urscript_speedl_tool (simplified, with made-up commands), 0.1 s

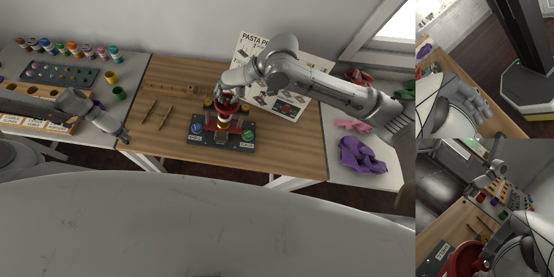R 72 513 379, -2 100 2, -99 -3 15, 14, tips 16 35 133, 19 66 135, 7 63 133, -12 47 60. L -395 721 323, 0 100 0, -92 0 40, 29, tips 15 -28 134, 25 -73 135, 7 -73 135, -11 -44 71. Base. Head 9 66. Camera 1581, 0 91 41, 100 0 0

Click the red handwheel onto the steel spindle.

right: speedl(in_tool([-0.001, 0.010, -0.059, 0.00, 0.00, 0.00]), a=5)
right: rq_move(254)
right: set_thumb([0.000, 0.000, 0.000])
right: set_index([0.000, 0.000, 0.000])
right: set_middle([0.000, 0.000, 0.000])
right: set_ring([0.000, 0.000, 0.000])
left: speedl(in_tool([0.000, 0.000, 0.000, 0.00, 0.00, 0.00]), a=5)
left: rq_move(183)
left: set_thumb([0.000, 0.000, 0.000])
left: set_index([0.000, 0.000, 0.000])
left: set_middle([0.000, 0.000, 0.000])
left: set_ring([0.000, 0.000, 0.000])
set_base([0.002, 0.002, 0.01])
set_head([0.00, 0.00])
